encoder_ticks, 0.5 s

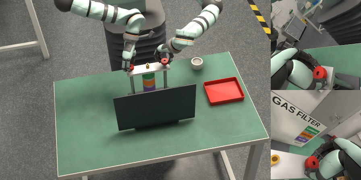R joints 104 39 -98 106 103 -106 159, 479 -80 228, 0 -1 -100, 82 -58 1, 24, tips 13 21 104, 18 58 105, 3 57 104. L joints 72 33 -49 70 147 -119 -39, 480 71 228, 0 0 -100, 63 77 0, 24, tips 13 -21 104, 18 -58 105, 3 -58 105. Torso joints 342. Base. Camera 1727 -168 1479, -66 5 -75, 17 98 -8
3236,2488,933,3253,3220,847,3861,24,13,21,104,18,58,105,3,57,104,2863,2419,1494,2839,3720,699,1603,24,13,-21,104,18,-58,105,3,-58,105,342,0,0,2048

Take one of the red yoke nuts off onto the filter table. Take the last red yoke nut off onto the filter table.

3054,2676,1095,3357,2929,1232,3065,8,14,40,99,17,45,102,3,52,103,2754,2563,1517,3170,3276,1121,2133,9,15,-36,100,17,-49,102,3,-55,103,342,0,0,2048
